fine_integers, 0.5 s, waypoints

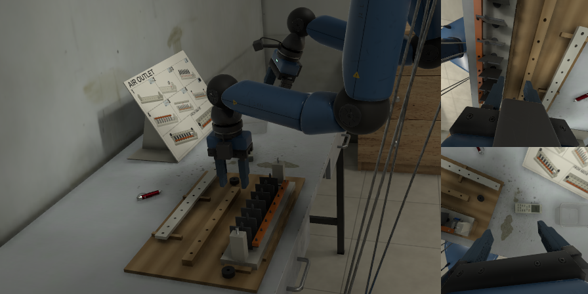R 407 -226 217, 42 -1 -91, 48 -85 23, 94. L 421 93 111, -1 -2 -100, 100 -1 -1, 44. Base. Camera 40 1060 645, 36 -85 -39, -93 -34 -10
40731,-22554,21673,28376,8108,6199,9400,42148,9345,11057,22234,22107,-245,4356,0,0,0

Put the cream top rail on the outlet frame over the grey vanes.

40675,-22533,21709,28376,8110,6204,9400,55610,7495,6743,22346,22029,-62,4576,-7,1,0
